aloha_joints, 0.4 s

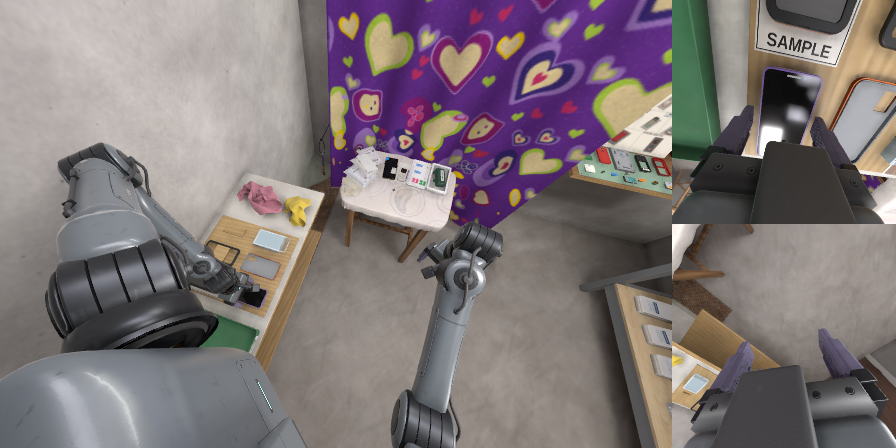R joints 32 -14 -28 79 11 -114 21, 535 19 286, 0 0 -100, 0 -100 0, 94. L joints -27 81 -63 116 0 -34 -150, 29 402 35, 0 0 -100, 83 56 0, 83. Torso joints 756. Base. Camera 200 51 911, 29 37 -88, 79 -61 0
[-0.465, 1.415, -1.102, 2.022, 0.001, -0.587, -2.613, 0.88, 0.566, -0.240, -0.491, 1.375, 0.189, -1.987, 0.364, 1.00, 0.756, 0.000, 0.000, 0.000]

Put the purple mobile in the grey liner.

[-0.464, 1.416, -1.103, 2.022, 0.001, -0.587, -2.621, 0.71, 0.566, -0.240, -0.491, 1.375, 0.189, -1.987, 0.365, 1.00, 0.756, 0.000, 0.000, 0.000]
